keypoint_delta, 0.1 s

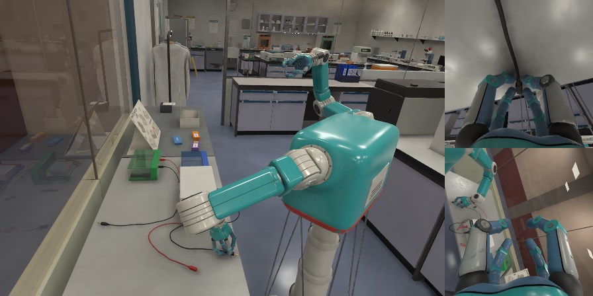R 293 161 1210, -76 21 -62, -65 -32 69, 39, tips 0 -27 123, 26 0 123, 0 26 123, -26 0 123. L 54 797 810, 30 95 -9, -43 22 88, 19, tips 0 16 123, 17 0 123, 0 -16 123, -19 0 124. Base. Camera 813, 2 41 91, 100 -5 0

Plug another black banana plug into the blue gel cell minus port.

R500500500502501496497498503t500500500i501500500m500501500r499500500 L500503500504499492498502505t500496500i496500500m500505499r506500499 B500500500
